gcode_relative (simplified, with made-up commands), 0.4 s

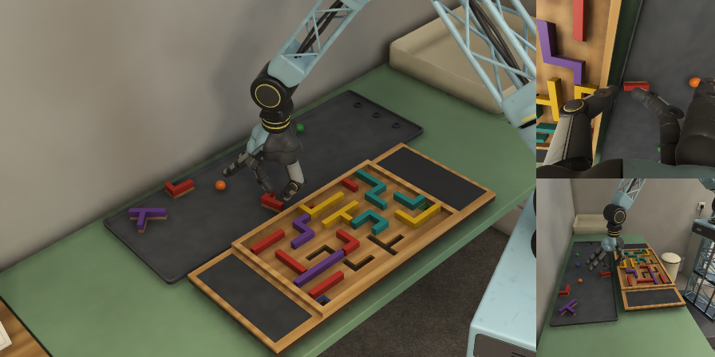R 720 -150 87, 6 -1 -100, 98 -16 6, 20, tips 0 -23 176, 30 120 161, 0 21 178, -30 125 157. Base. Camera -21 1083 1231, 42 -67 -61, -88 -48 -7

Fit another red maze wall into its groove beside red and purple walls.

G91 G1 X38.8 Y-36.6 Z-20.2 A0.4 B-0.7 C2.2 S20.3
M100 (index) 0.0 -1.1 0.6
